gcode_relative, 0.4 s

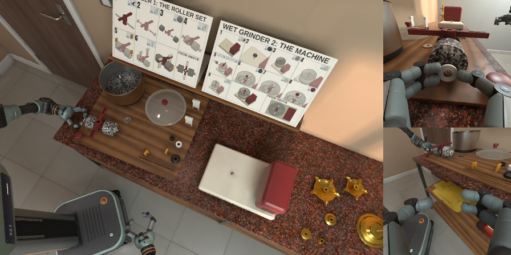R 452 -132 97, -8 95 -29, 100 9 0, 42, tips 0 -30 130, 12 29 131, -12 29 131. L 304 467 49, 77 -61 -16, -62 -78 -1, 23, tips 0 23 129, 12 -16 130, -12 -19 131. Base. Camera 666 -265 1300, 13 36 -92, 94 -34 0

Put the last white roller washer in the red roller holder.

T1 G91 G1 X0.0 Y0.0 Z0.0 A0.0 B0.0 C0.0 S42.3
T2 G91 G1 X7.5 Y-6.2 Z-0.3 A0.0 B0.0 C0.0 S8.3
